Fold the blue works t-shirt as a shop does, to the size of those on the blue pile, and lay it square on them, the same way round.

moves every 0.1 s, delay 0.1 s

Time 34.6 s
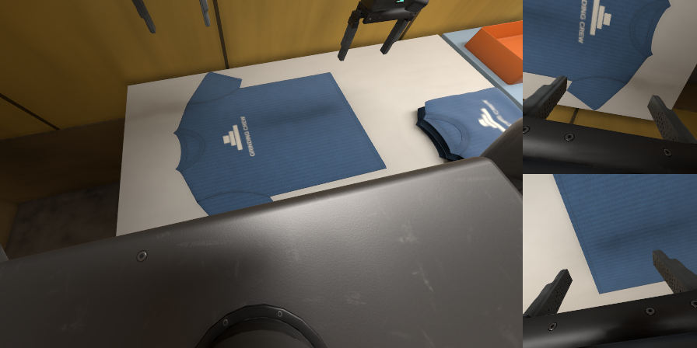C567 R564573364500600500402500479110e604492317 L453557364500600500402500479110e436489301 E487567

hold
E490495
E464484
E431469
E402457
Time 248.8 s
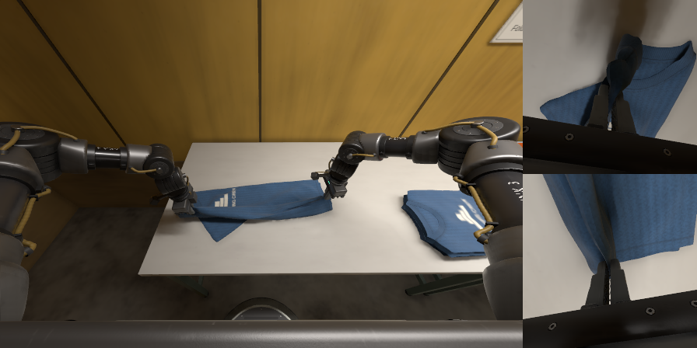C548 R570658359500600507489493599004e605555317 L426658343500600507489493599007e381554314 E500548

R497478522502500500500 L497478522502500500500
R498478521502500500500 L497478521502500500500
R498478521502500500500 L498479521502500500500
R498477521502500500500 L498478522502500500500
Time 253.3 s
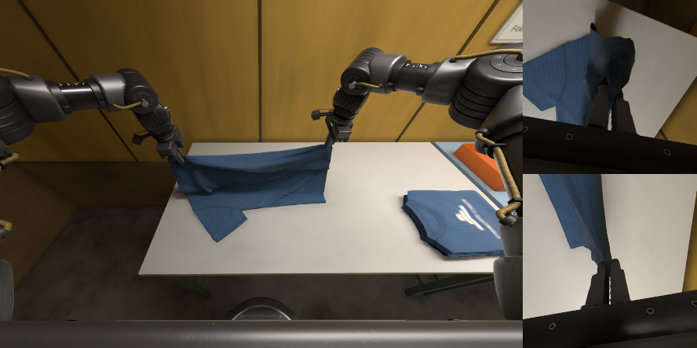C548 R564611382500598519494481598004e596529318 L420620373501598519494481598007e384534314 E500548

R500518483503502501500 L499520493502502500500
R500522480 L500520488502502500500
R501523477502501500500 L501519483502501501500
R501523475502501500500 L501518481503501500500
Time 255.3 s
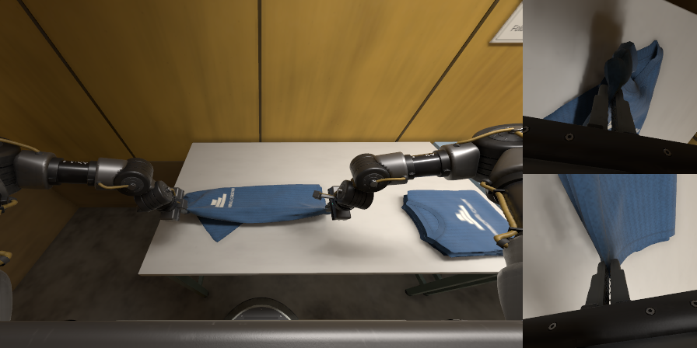C548 R565655336501594534501466594004e618559309 L421658338501594534502466594007e369558304 E500548

R501521479499501500500 L500517482
R500519481497501500500 L500516484497501500500
R500517483496500500500e497509500 L501514486496501500500
R500514487496500500500 L501511490496500500500
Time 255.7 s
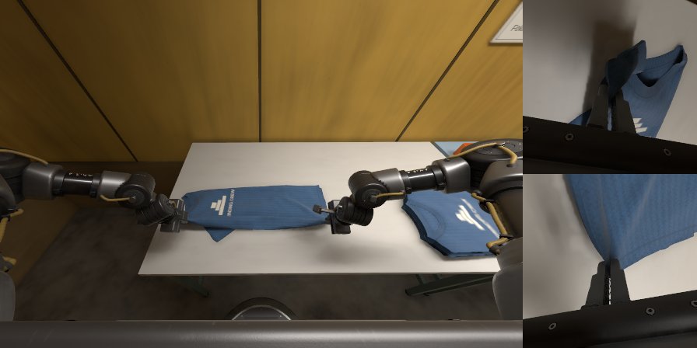C548 R565663328501595532503468595004e618564308 L421664332501595532502468595007e368562303 E500548

R500510492496500501500 L500507493496500500500
R500505495 L500503496
L500501498
hold
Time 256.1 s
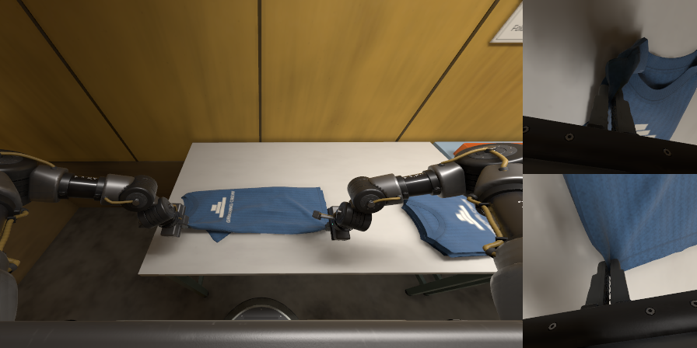C548 R565668324500596527503473596004e618567308 L421667329501596527503473596007e369564304 E500548

hold
hold
hold
hold
R500500497 L500500497
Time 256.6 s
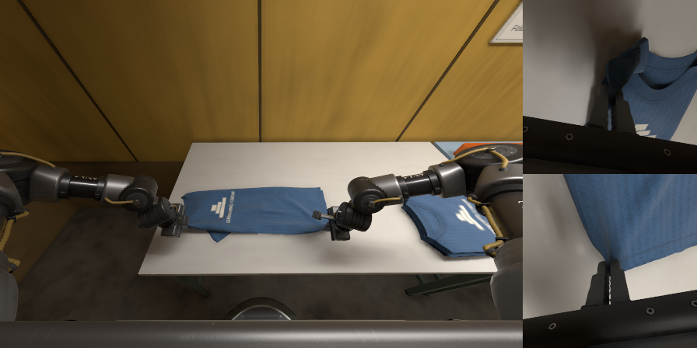C548 R565668324500596527503473596004e618567308 L421668329501596527503473596007e369564304 E500548

R500501494499500500500 L500500494499500501500
R500502490497500500500 L500501490497500501500
R500502488496501500500 L500502488496500500500
R500504487496501500500 L500504487496500500500
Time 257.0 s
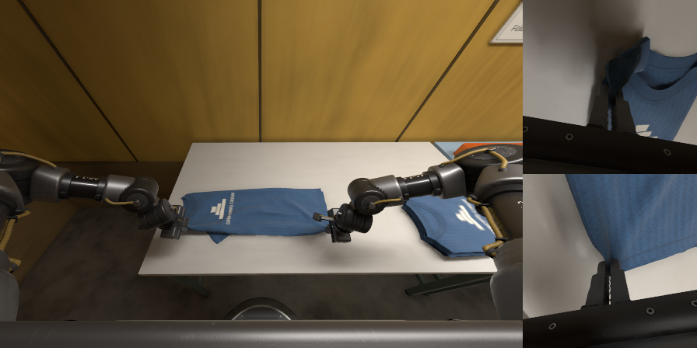C548 R565668321500597524503476597004e618567308 L421668325501597524503476597007e369564304 E500548

R500505488496500500500 L499504488496500500500
R500506490496500500500 L500505490496500500500e499506498
R500506493496500500500 L500505493497500500500e498509496
R500506495497500500500 L500504495497500500500
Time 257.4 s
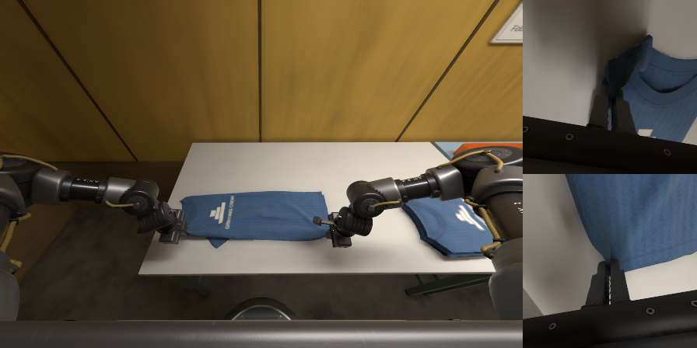C548 R565671317500598519503481598004e617569308 L421670321501598519503481598007e369567303 E500548

R500505497498500500500 L499503497
L500501499
hold
hold
R500495503 L500496503
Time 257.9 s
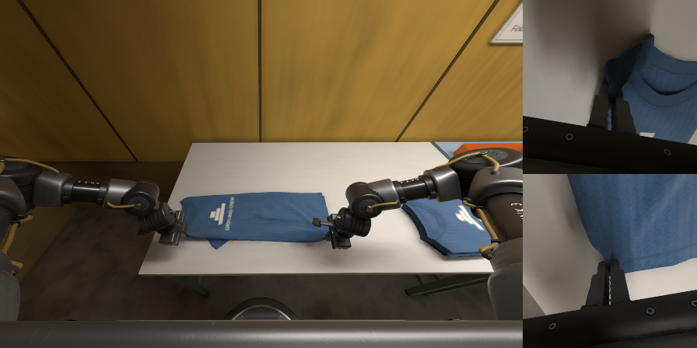C548 R565672316500598517503483598004e617569308 L421671320501598518503482598007e369568303 E500548

R500491506 L500492507
R500485511 L499487512
R500481515 L499483516
R499477520 L499478520
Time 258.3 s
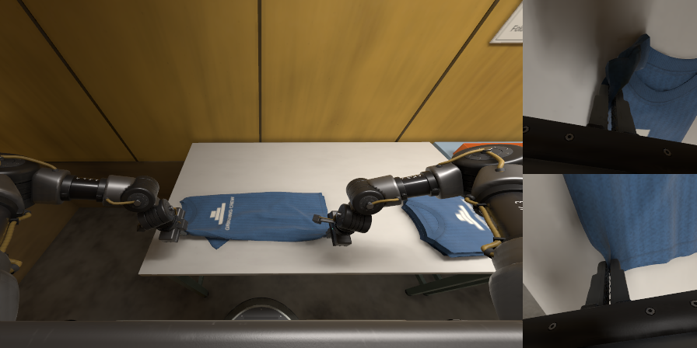C548 R565668319500598517503483598004e617565309 L421667324501598518503482598007e369564304 E500548

R499475523 L499475523
R499473525 L499474525
R499473526 L499474526
R499474526 L499474526e505479506
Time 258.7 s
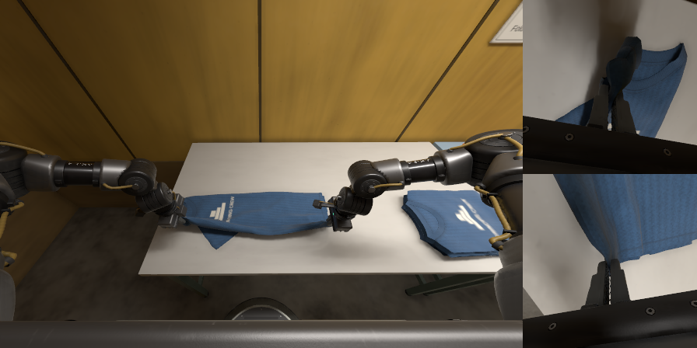C548 R564657329500598517503483598004e616556310 L420657333501598518503482598007e370556305 E500548

R499474526 L499474526e506479507
R499474526 L499474526
R499475526 L499474526
R499473530e492477504 L499473528
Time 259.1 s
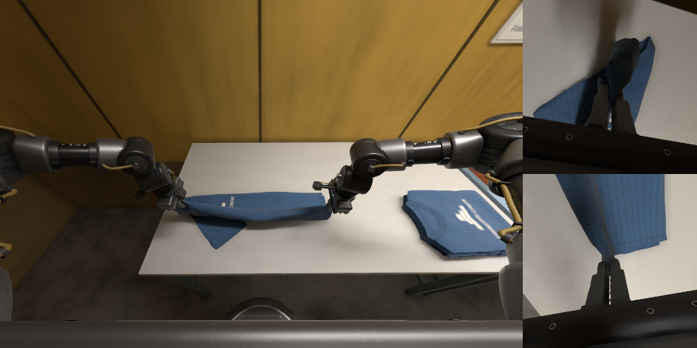C548 R564646340500598517503483598004e615548311 L420646344501598518503482598007e372548307 E500548

R499472533500499500500e489478505 L499475528
R499470535500499499500 L499475528500499500500
R499468535500499499500 L498474527500498500500
R498463531500499500500 L499472524
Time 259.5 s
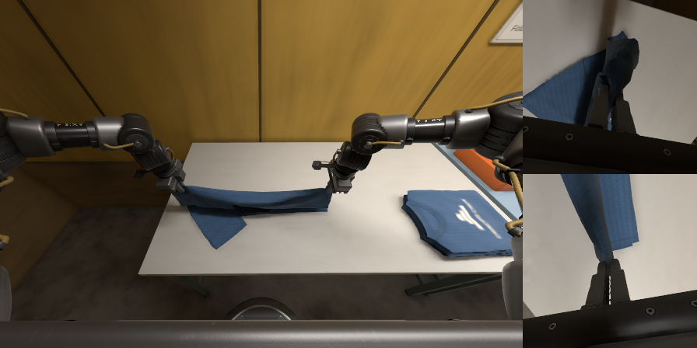C548 R564634353500599517502483599004e610539313 L420635356501598517502483598007e376542310 E500548

R498461524500499500500 L498473518500499500500
R497458517 L498472513
R498459511500499499500 L498474508500499500500
R498466507 L499479505e503484499
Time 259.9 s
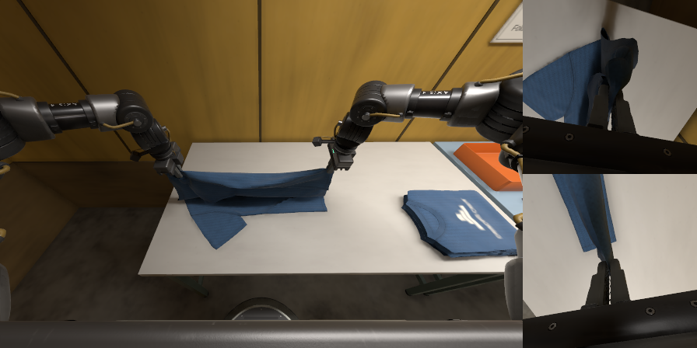C548 R563620362500599517501483599004e607532313 L419626363501599517500483599007e378538310 E500548

R498475504e494479497 L498486503e502489499
R499491497e498484496 L499495499
R500504490500501500500e503493496 L499503494500501501500
R500514483 L500509489
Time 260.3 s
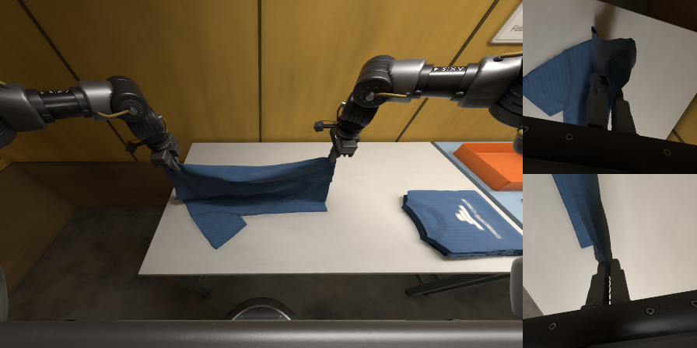C548 R562611363500599517500483599004e605524312 L419620364501598517500483598007e378534310 E500548

R500518479500502501500 L500512486500502500500
R500522475 L500516482
R500523474 L499519480500501500500
R500526474500501500500 L499522478
